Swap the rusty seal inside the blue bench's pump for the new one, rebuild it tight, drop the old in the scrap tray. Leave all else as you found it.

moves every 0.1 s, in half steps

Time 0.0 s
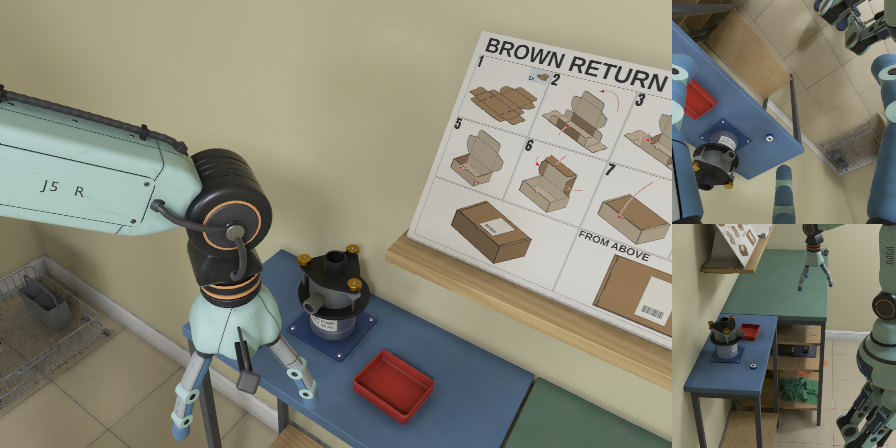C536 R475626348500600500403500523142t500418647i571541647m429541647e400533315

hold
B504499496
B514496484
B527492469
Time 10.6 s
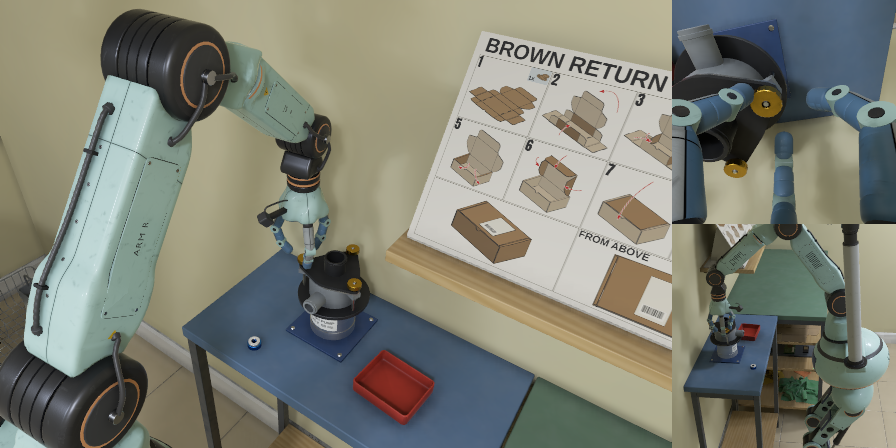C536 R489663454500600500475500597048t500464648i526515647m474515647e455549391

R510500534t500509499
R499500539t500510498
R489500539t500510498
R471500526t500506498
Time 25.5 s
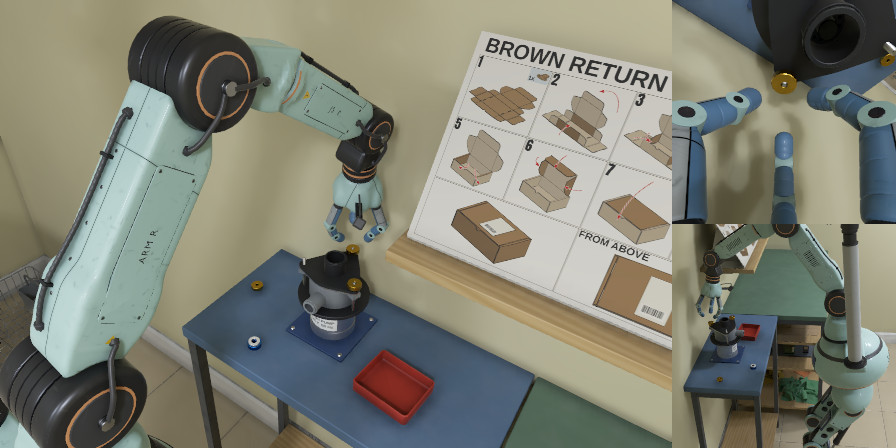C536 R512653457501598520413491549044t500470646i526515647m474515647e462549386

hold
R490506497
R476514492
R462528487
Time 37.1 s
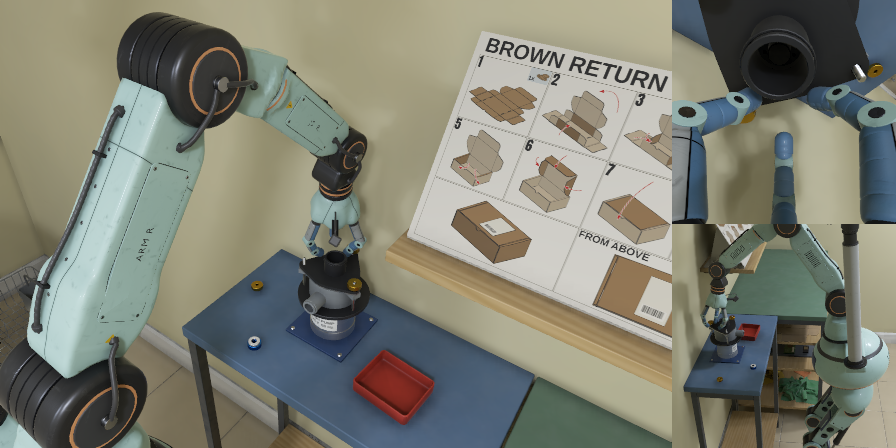C536 R504661456501598520413491549044t500471646i526515647m474515647e460549387

R533500516
R525500531t500498501
R513502539
R497502538t500505499
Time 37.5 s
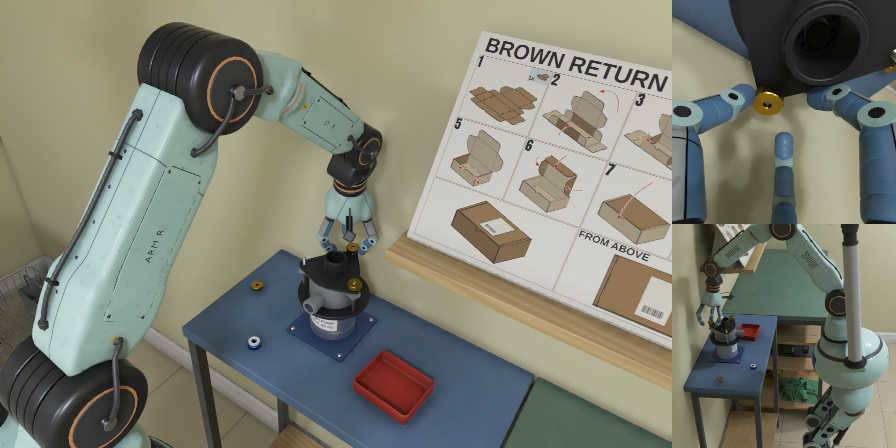C536 R509662460501598519414491550048t500465648i526515647m474515647e463552390

R482500531t500507498
R471500526t500508498
R466500520t500509498
R461500499t500507498
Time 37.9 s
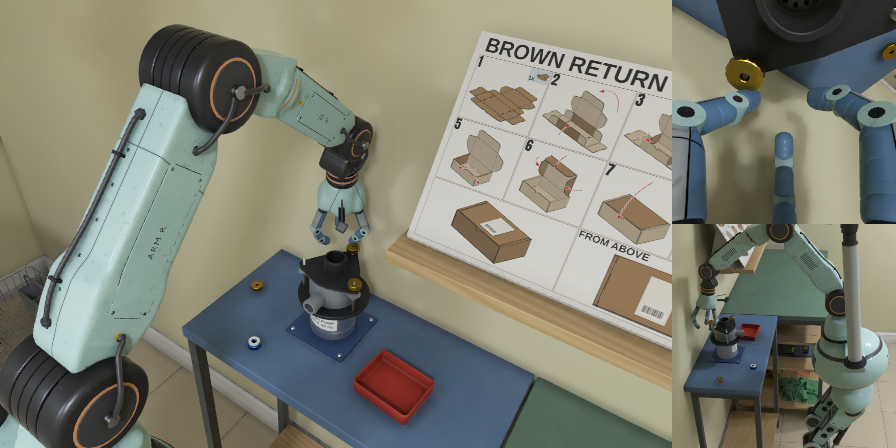C536 R505662466501598519413491549044t500471646i526515647m474515647e462553393

R462500477t500501500
R480500456t500498501
R501500448t500497501
R522500464
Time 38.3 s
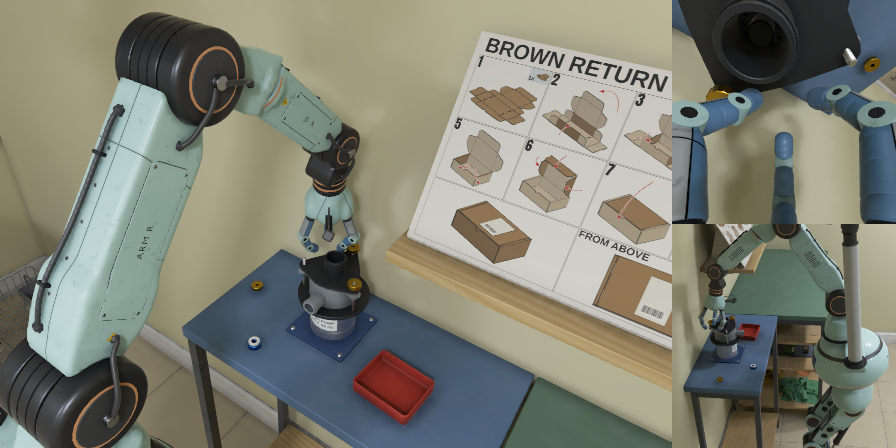C536 R500661459501598520413491549043t500472646i526515647m474515647e459548388

R534500488
R538500506
R533500516
R525500531t500499500
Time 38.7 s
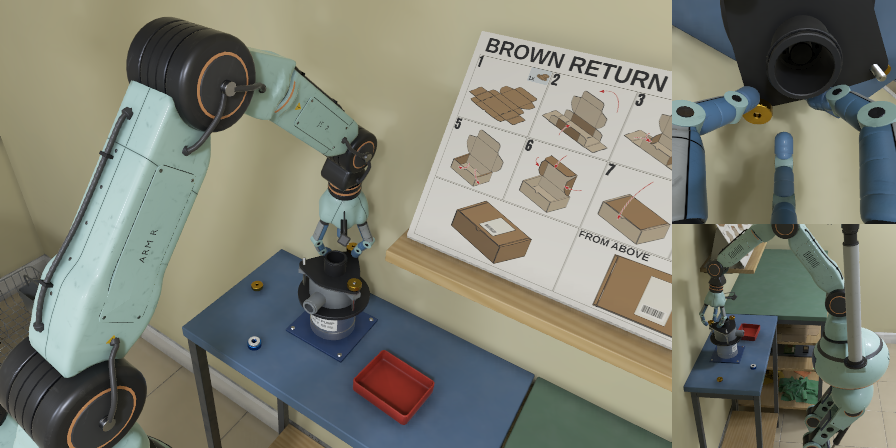C536 R507661456501598519414491550045t500469647i526515647m474515647e462550388

R514502535497500500500
R516502519492512501500t500505499
R523500499486524502500t500506499
R519502487483528503500
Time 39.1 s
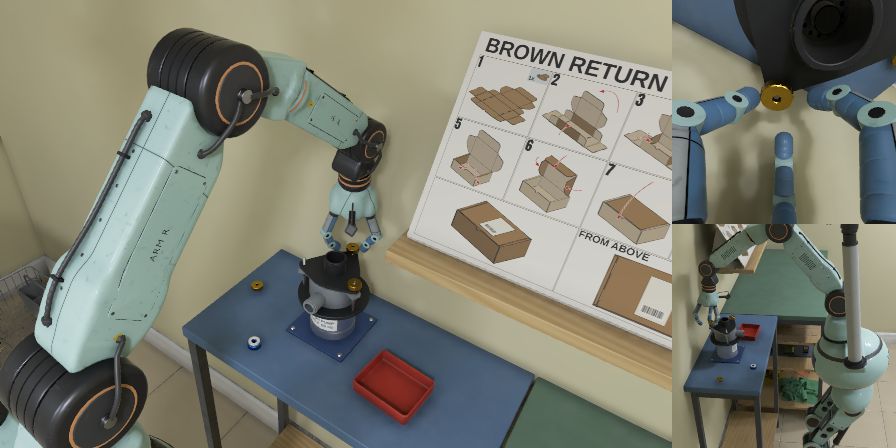C536 R512662460501599513419493558045t500470647i526515647m474515647e465554393

R509502487483528503500t500501500
R501504488483526503500t500499500
R498502489485524504500
R500502493492514501500
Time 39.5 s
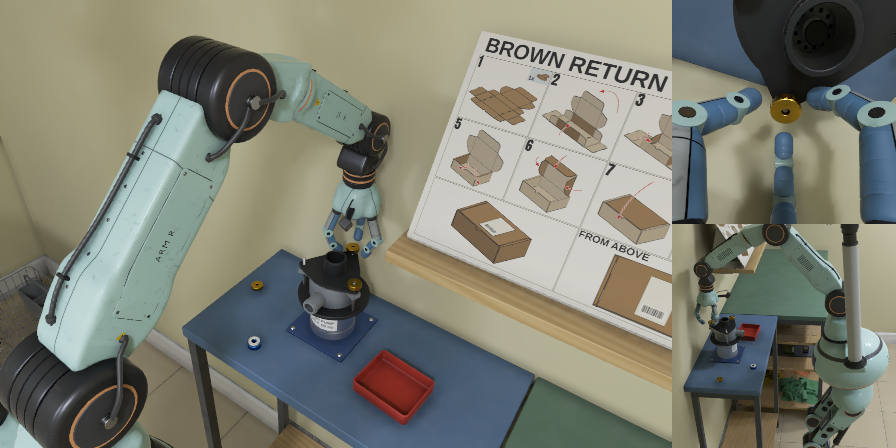C536 R513662457500600501432499573044t500470647i526515647m474515647e466557395

hold
hold
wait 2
Rt500505500i495497500m504498500
hold
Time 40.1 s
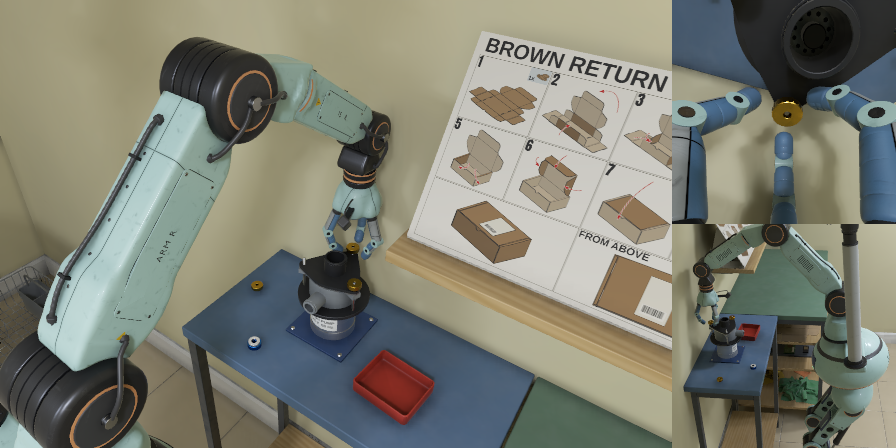C536 R513662457500600500433500574043t500471647i525515647m474515647e467557396

Rt500505500i495497500m504498500
Rt500505500i495497500m504498500
Rt500505500i495497500m504498500
Rt500505500i495497500m504498500
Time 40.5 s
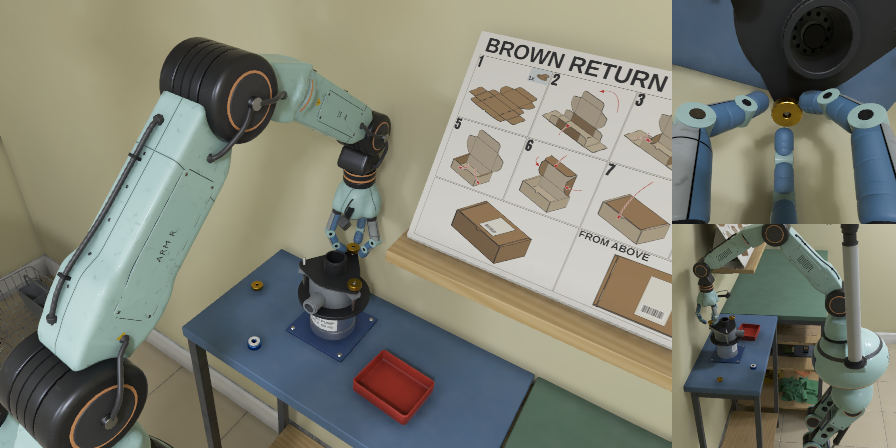C536 R513662457500600500433500574030t500478647i519511647m479512647e467557396

Rt500505500i497499500m504497500
Rt500505500i500500499m504497500
R500500500t500505500i500500499m504497500
Rt500499500m502499500
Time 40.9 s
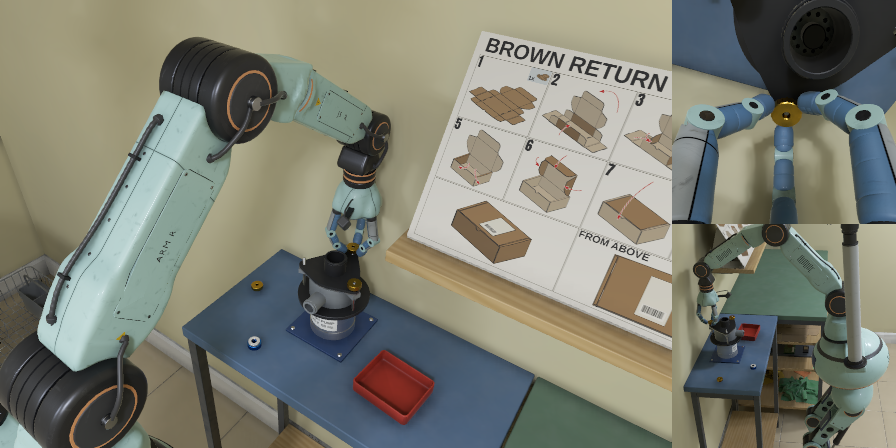C536 R513662457500600500433500574024t500483647i519511647m483510647e466557396

Rt500503498i492495497m505498497
Rt500507496i488493495m509495495
R500498500
R500486500m508496496
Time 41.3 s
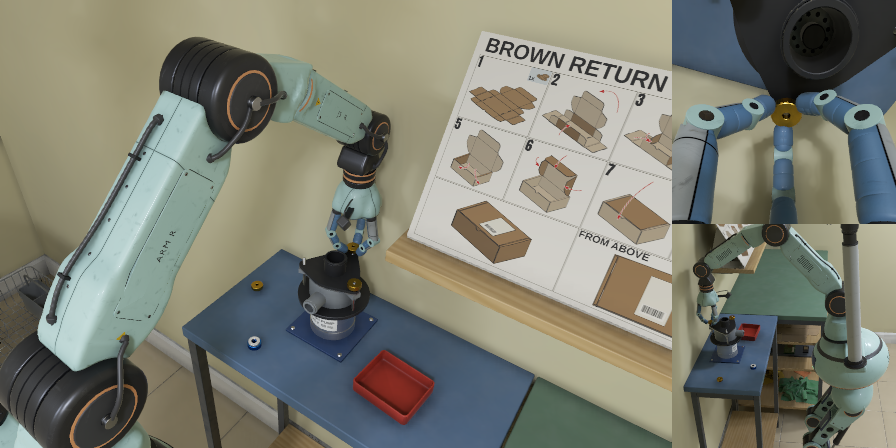C536 R513662457500600500433500574021t500483646i517510647m484508646e466557396

R498470499m509497496
R490450497
R476440492499502502500t500507497i489494495
R449458485499506502500
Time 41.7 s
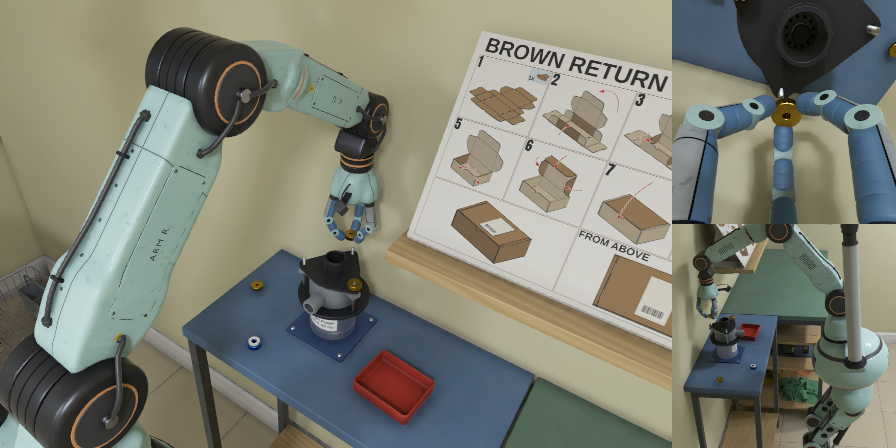C536 R510652456500600500433500575021t500483646i517510647m484509646e463553392

R424488479500512500500m510496496
R400512474500516500500i489493495
R386528469500516500500t500508497i487492494m511495495
R380534467499516502500t500509496m512495494
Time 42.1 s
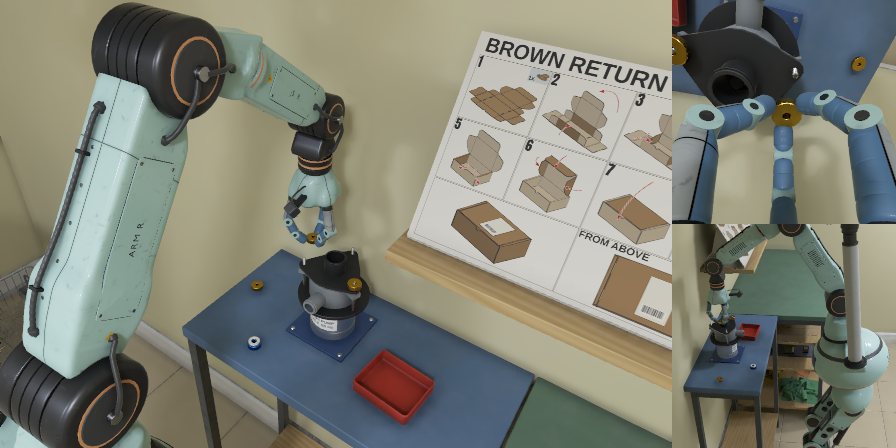C536 R493653452500600500440500580021t500483646i517510647m484509646e453545385

R380536467499516502500
R385536468499516502500
R386538469499516502500i486492493
R397552472499516502500
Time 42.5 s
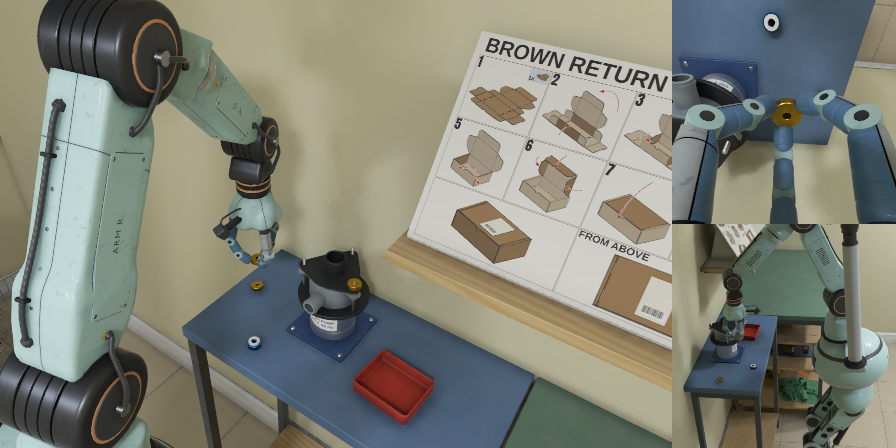C536 R464662444500600500452501588021t500484646i518510647m484509646e444541381

R415568477500514503500
R442582485
R467590491
R485596497500500500500
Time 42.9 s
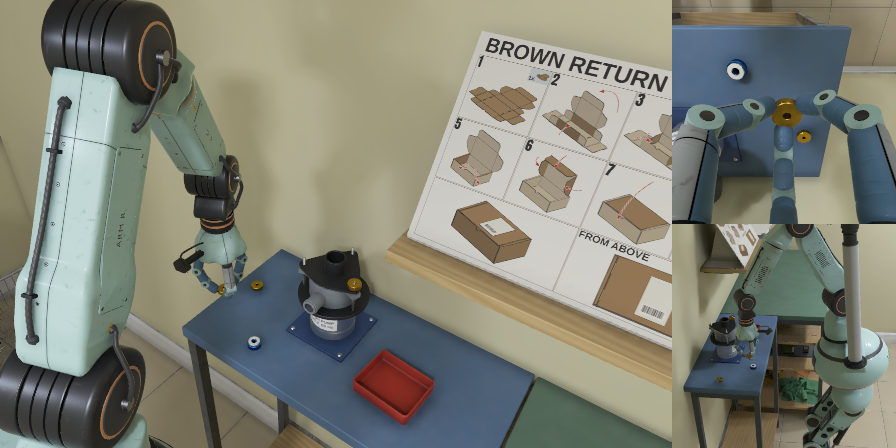C536 R450679440500600500458500591021t500484646i518510647m484509646e442545390

R494594501
R500586500
R500574500
R500554500
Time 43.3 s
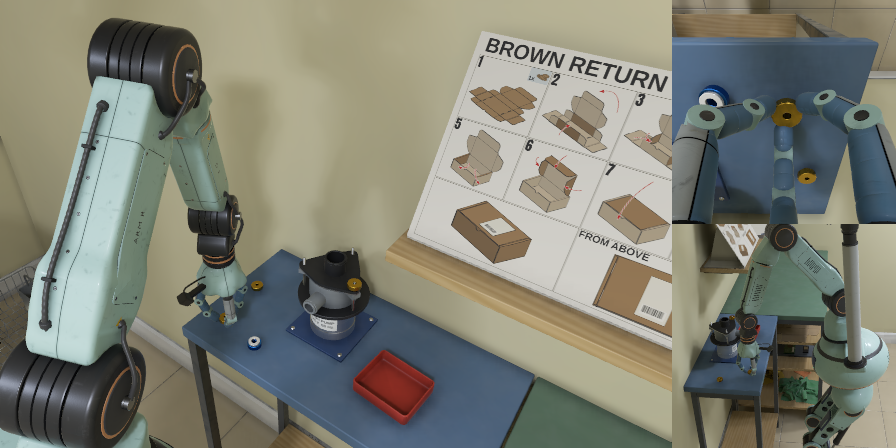C536 R449698440500600499458500591021t500484646i518510647m484509646e445556404

R500532500
R501514498
hold
hold
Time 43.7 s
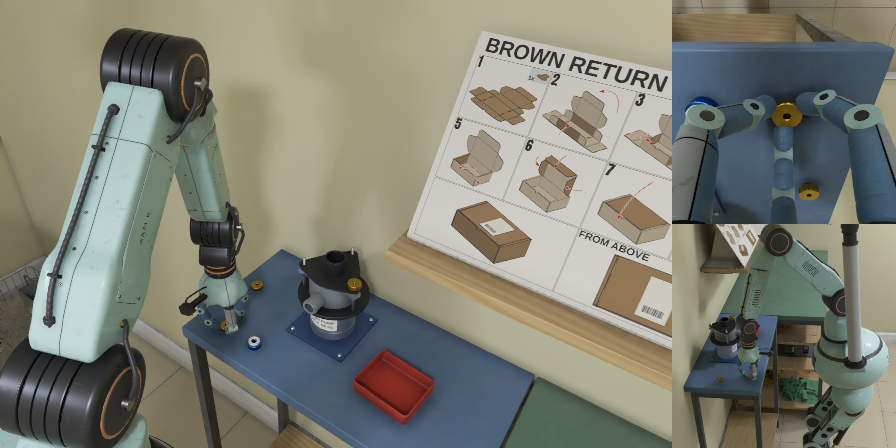C536 R449702440500600500458500591021t500484646i517510647m484509646e446558407

R500502500t500506497i489495495m509497496
Rt500502499i496498499m503499499
R500500500t500499500i501500500m499500500
Rt500497500i503501500m497501500
Rt500495500i504502500m496502500
Rt500487500i509505499m490506500
Rt500489501i507504500m492505501
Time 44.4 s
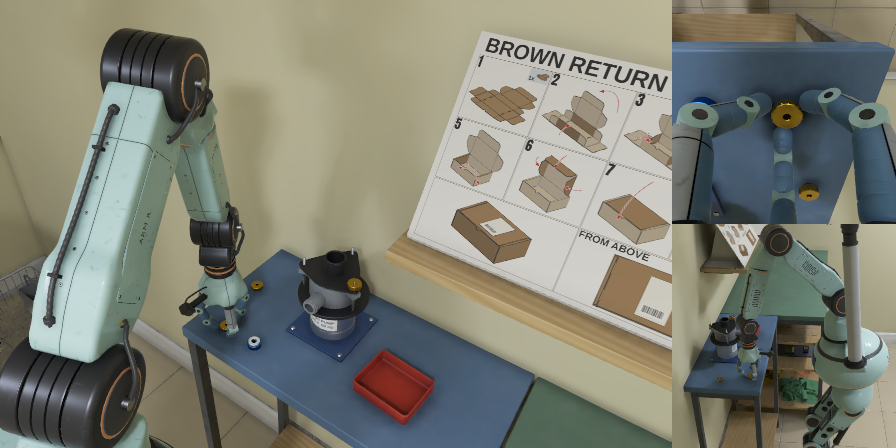C536 R449703440500600500458500591032t500477646i522512647m479511646e446558407

Ri504503500m495504501
Rt500498500i501501500
Rm500501500
hold
R500498500
R500496500
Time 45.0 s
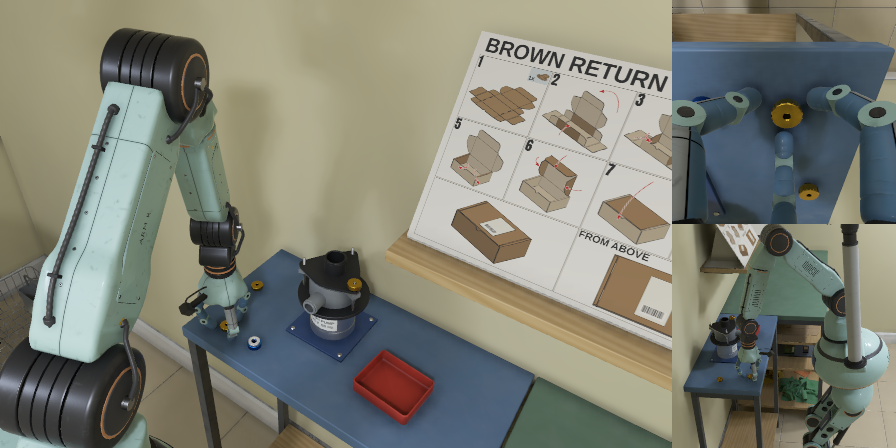C536 R449702440500600500458500591044t500470646i526515646m474515647e446558407

R500488500
R500474500
R503448500
R508424499
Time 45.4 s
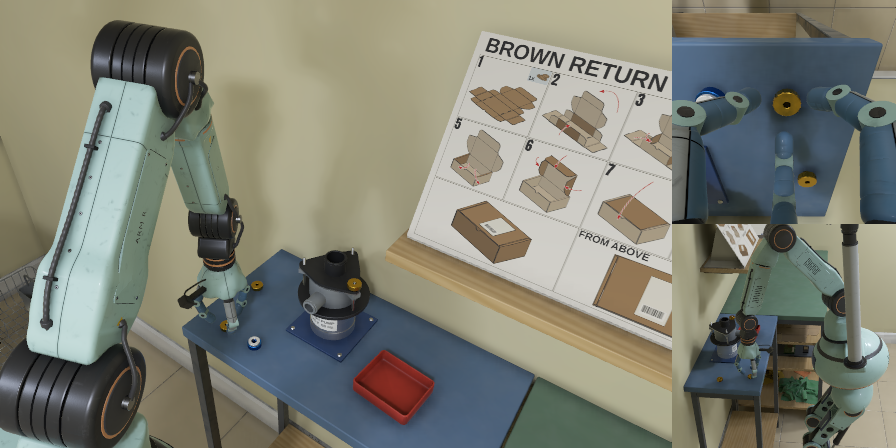C536 R449696440500600500458500591044t500470646i526515646m474515647e445554402

R522406497
R539398494499506502500
R558404493499538502500
R570418492498574499500
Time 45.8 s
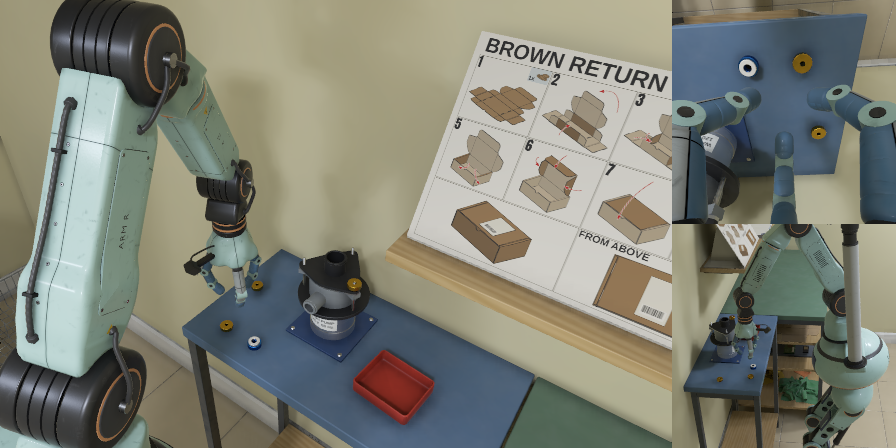C536 R457675439499600500469500595044t500470646i526515646m474515647e444543386

R586430491498590499500
R600440489498592499500
R607448486498588499500
R608452488498588499500
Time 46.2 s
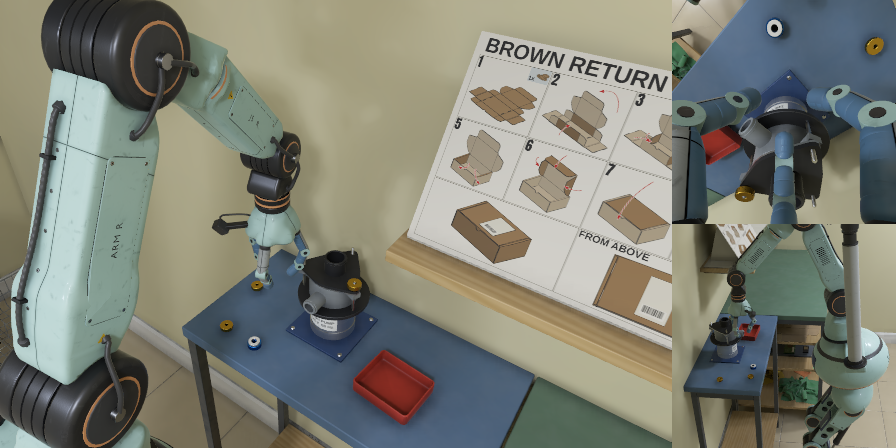C536 R478661436499600500536500593044t500470646i526515646m474515647e448540378

R608454488498588499500
R605456488498584499500
R601458487500578497500
R589466491500570497500
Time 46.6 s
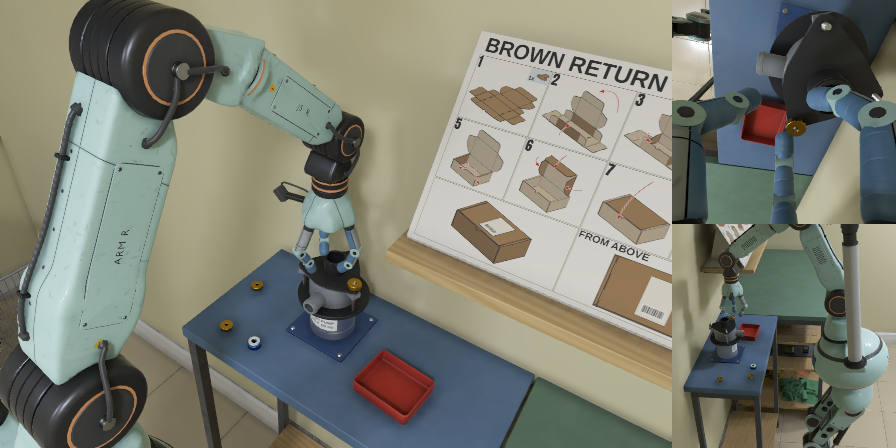C536 R502651433499600500585501553044t500470646i526515646m474515647e454542376

R565484493498554499500
R544504495498536499500
R524518498500518497500
R508524499
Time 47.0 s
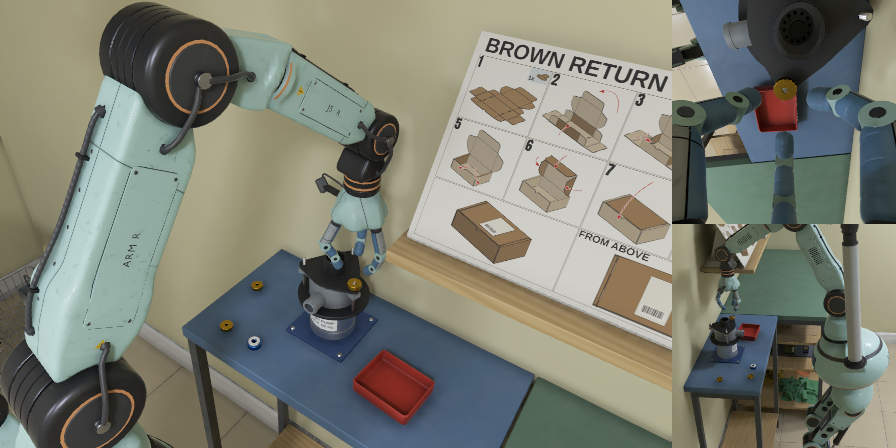C536 R512651432499600500597501526044t500470646i526515646m474515647e459544378

R502516501
R500506500500500500500
hold
hold
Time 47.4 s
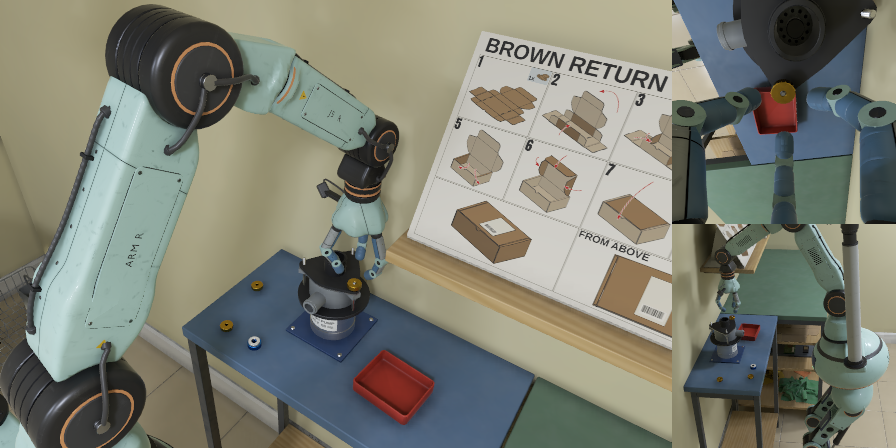C536 R512653432500600500597500526044t500470646i526515646m474515647e460545379

R506506509
R512516521
R520530534
R523540539
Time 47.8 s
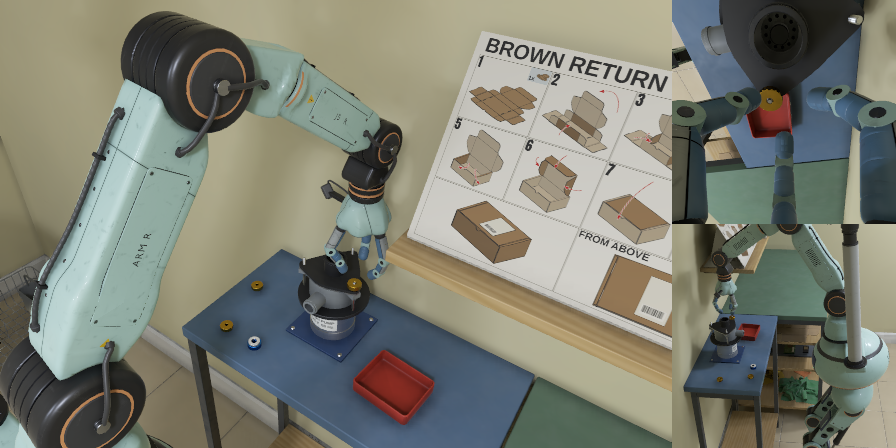C536 R514655435500600500597500526044t500470646i526515646m474515647e463548383

R517538527
R507530510
R504518495
R503506482
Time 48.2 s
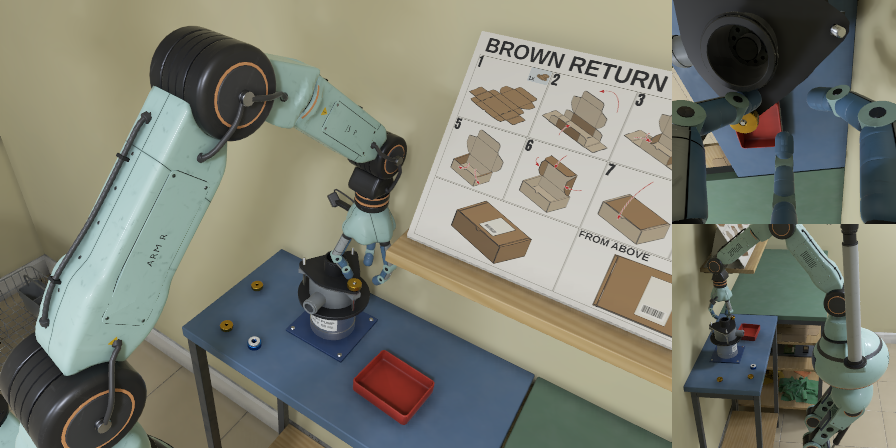C536 R517663439500600500597501526044t500470646i526515646m474515647e467552387

R499500474
R495498469
R503500462
R517498463
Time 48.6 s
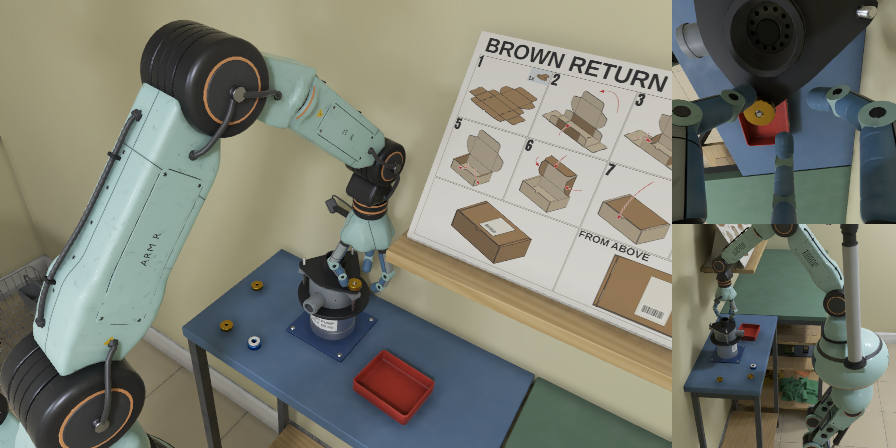C536 R517663434500600500597500525048t500464648i526515646m474515647e466549384

R528500476t500507499
R534500490t500510498
R540500502t500512498
R541498512t500513498
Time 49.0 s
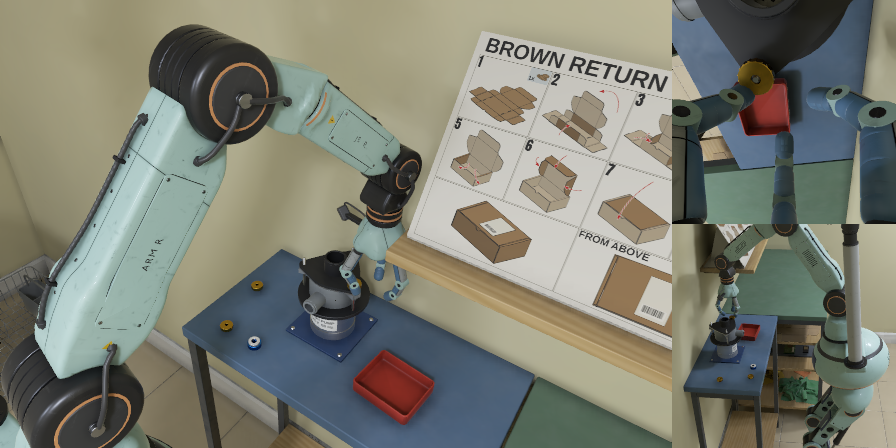C536 R523663430500600500597500526045t500468647i526515646m474515647e469551383

R526500529t500506499
R507500542t500498500
R481500546t500496501
R463500537
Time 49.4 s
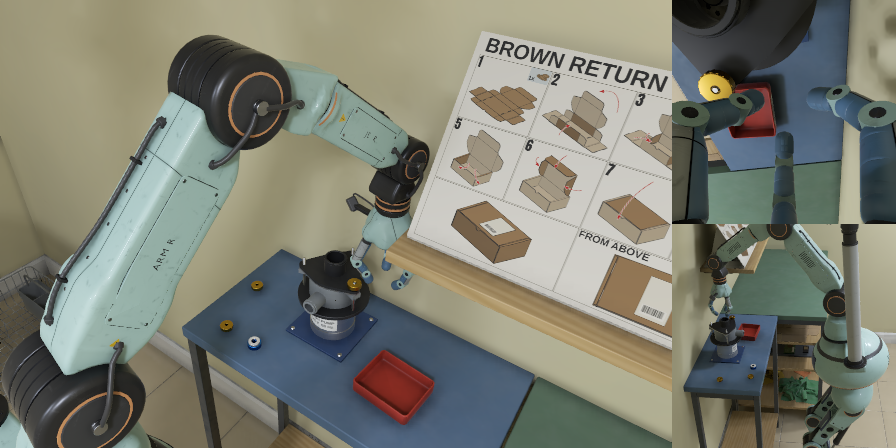C536 R525663438500600500597501526043t500472646i526515646m474515647e471554387

R460500510t500498500
R466500482
R478498469
R489498467
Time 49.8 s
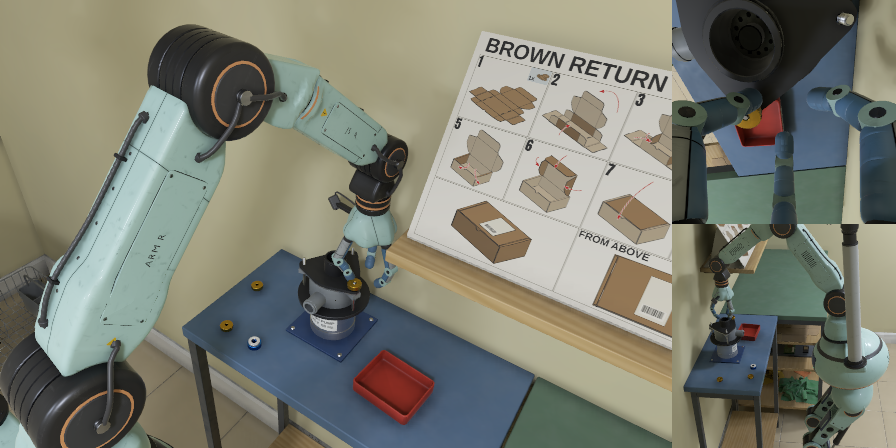C536 R517663437500600500597500525044t500470646i526515646m474515647e466551385

R503500462
R517500463
R528500476t500507499
R534500490t500509498
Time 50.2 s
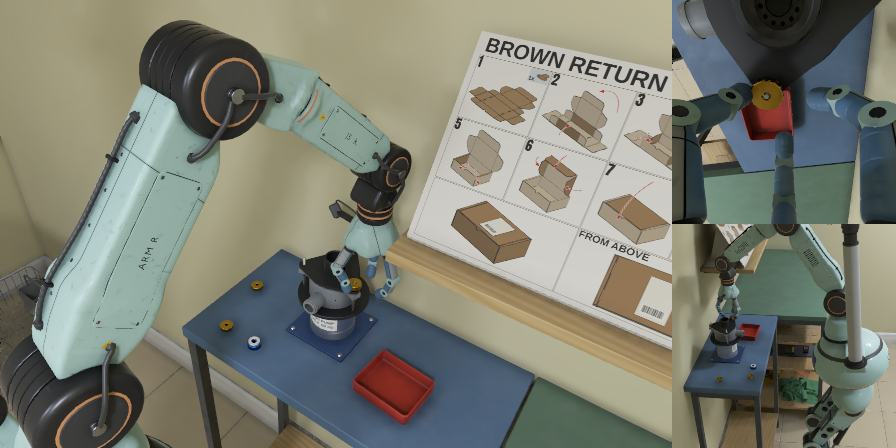C536 R519663430499600500597501525049t500463648i526515646m474515647e466549383

R540500502t500511498
R541500512t500513497
R528500530
R508500543t500499500
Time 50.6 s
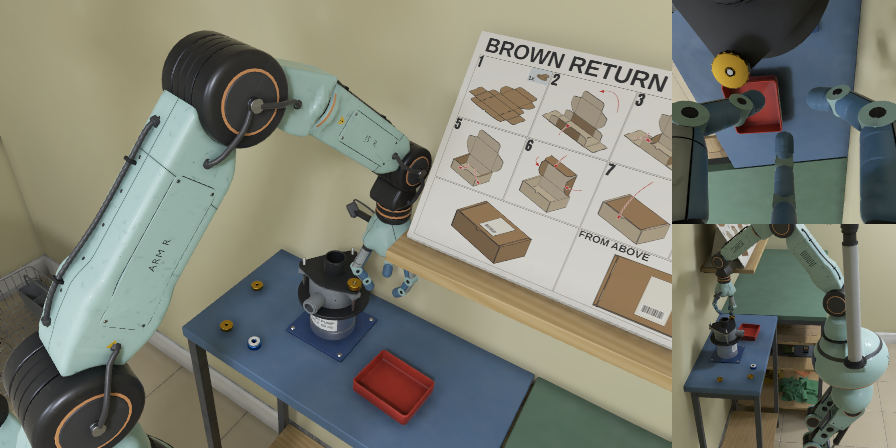C536 R526663433499600500597501526041t500474645i526515646m474515647e471553385

R483500544t500496501
R464500536
R460500510
R466498485
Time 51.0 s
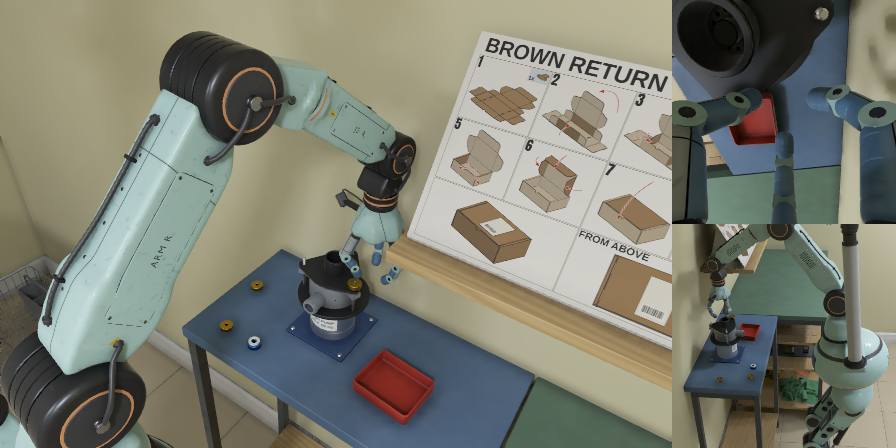C536 R520663440500600500597500526044t500471646i526515646m474515647e468553387

R477498471
R488500466
R503502462t500499500
R517500463
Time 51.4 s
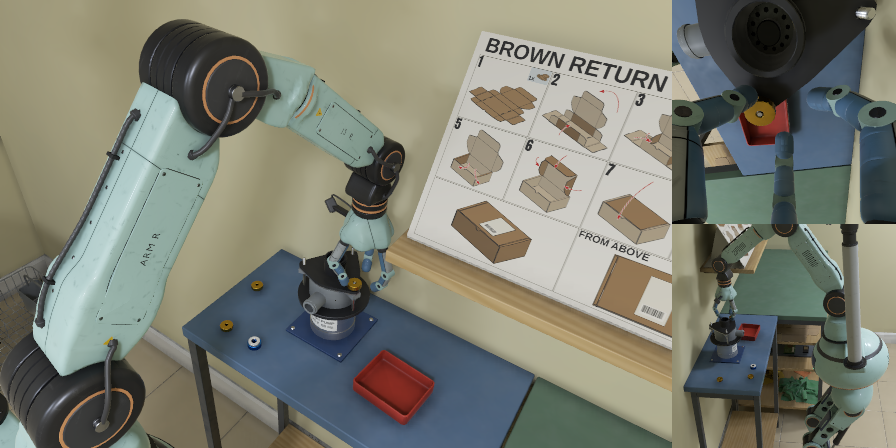C536 R516663434500600500597500525048t500465648i526515646m474515647e466549384

R529500474t500506499
R537500490t500509499
R540500502t500510498
R541500512t500512497
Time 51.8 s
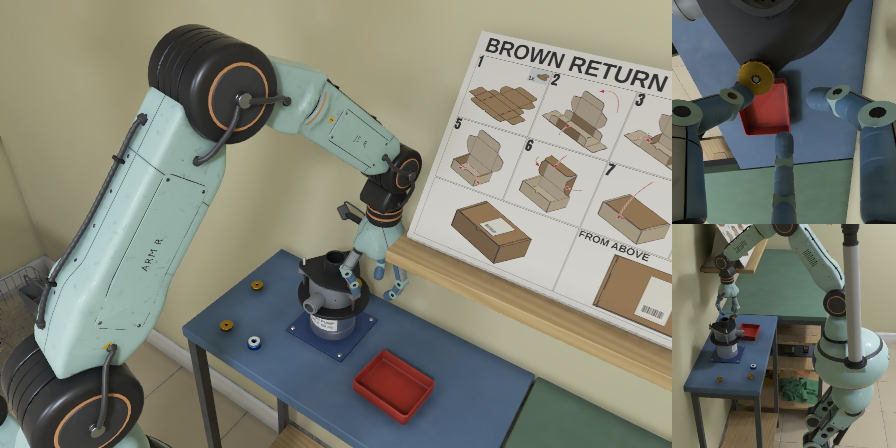C536 R523663430500600500597500526046t500467647i526515646m474515647e468550383

R526500529t500506498
R508500543t500499500
R483500544t500497501
R466500537
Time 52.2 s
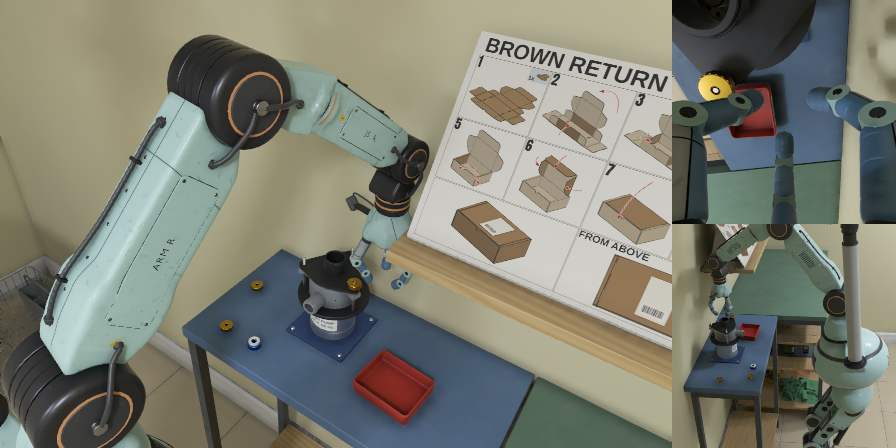C536 R525663438500600500597501526043t500472646i526515646m474515647e471554387

R475498521
R490498507
R500500500
hold
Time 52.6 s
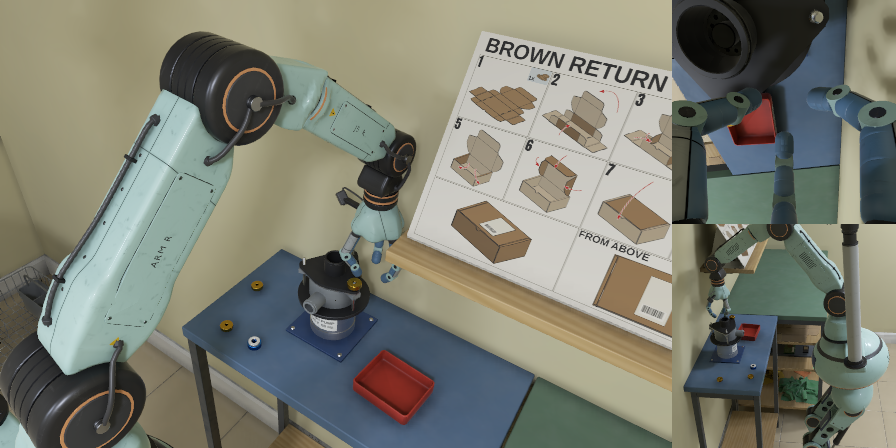C536 R521663441500600500597500526044t500471646i526515646m474515647e469553388

R498500499
R487500488
R475500477
R478500469
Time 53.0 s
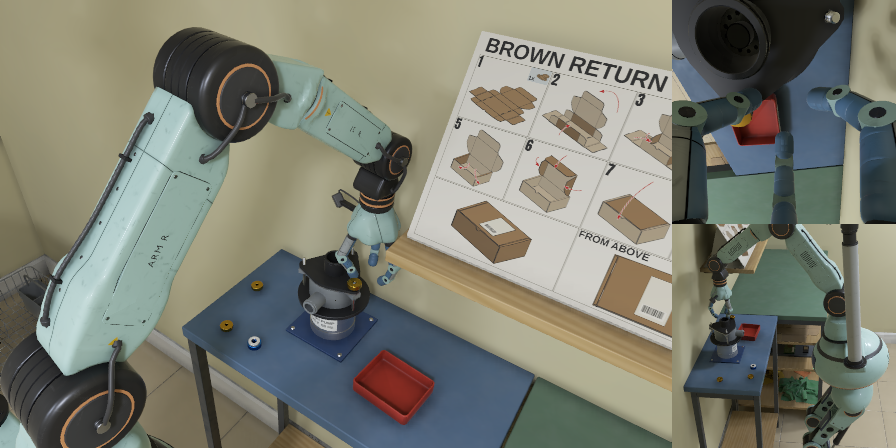C536 R519663438500600500597500526044t500471646i526515646m474515647e467551386

R486500468
R501502461t500498500
R518500461
R531500475t500506499
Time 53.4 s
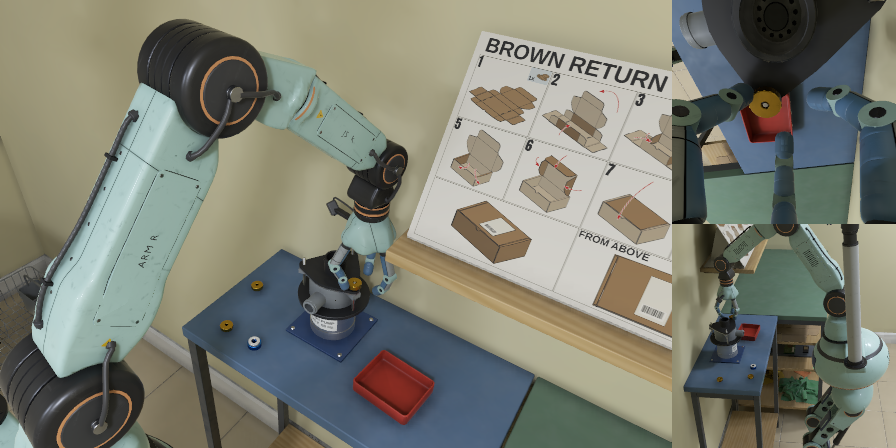C536 R517663431500600500597500525049t500463648i526515646m474515647e466549383

R535500493t500509499
R538500503t500510498
R539500511t500512497
R528500530
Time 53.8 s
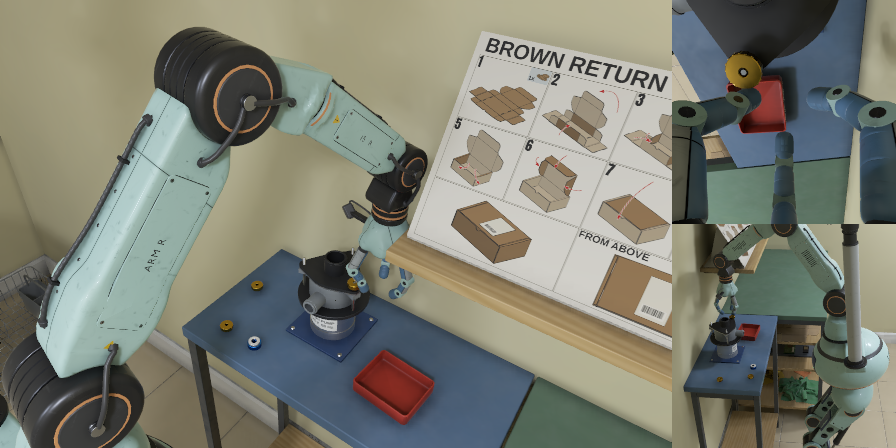C536 R525663431500600500597500526043t500472646i526515646m474515647e470551383

R508500543t500499500
R483500544
R464500536
R459500512t500498501
